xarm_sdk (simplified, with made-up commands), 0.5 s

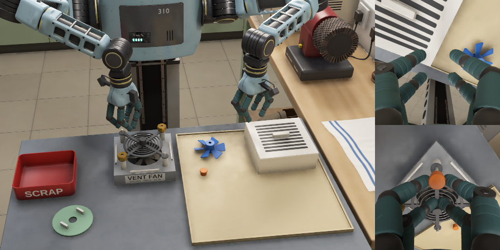R 398 -101 117, 3 3 -100, -69 72 0, 15, tips 18 -16 131, 19 15 132, -19 7 131, -19 -7 131. L 414 258 136, 0 0 -100, 42 -91 0, 30, tips 19 23 131, 19 -23 131, -19 -24 131, -19 24 131. Base. Camera 1542 -82 977, -79 11 -61, 13 99 0
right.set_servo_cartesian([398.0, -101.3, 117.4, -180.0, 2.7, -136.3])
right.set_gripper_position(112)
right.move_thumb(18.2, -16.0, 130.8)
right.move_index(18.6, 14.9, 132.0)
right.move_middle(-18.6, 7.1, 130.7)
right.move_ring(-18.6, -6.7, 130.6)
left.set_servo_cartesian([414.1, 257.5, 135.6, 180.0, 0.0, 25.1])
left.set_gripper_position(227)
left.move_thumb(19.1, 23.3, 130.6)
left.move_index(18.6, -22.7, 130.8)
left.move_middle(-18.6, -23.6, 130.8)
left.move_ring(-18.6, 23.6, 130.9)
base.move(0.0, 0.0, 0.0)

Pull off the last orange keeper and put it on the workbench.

right.set_servo_cartesian([397.9, -102.2, 118.7, -180.1, 2.7, -136.3])
right.set_gripper_position(1)
right.move_thumb(18.2, -12.2, 129.6)
right.move_index(18.6, 8.0, 129.5)
right.move_middle(-18.6, 4.9, 130.0)
right.move_ring(-18.6, -4.2, 129.7)
left.set_servo_cartesian([414.6, 257.4, 135.3, 180.0, 0.0, 25.1])
left.set_gripper_position(226)
left.move_thumb(19.1, 23.2, 130.5)
left.move_index(18.6, -22.3, 130.7)
left.move_middle(-18.6, -23.5, 130.8)
left.move_ring(-18.6, 23.7, 131.1)
base.move(-0.2, 0.1, 0.0)
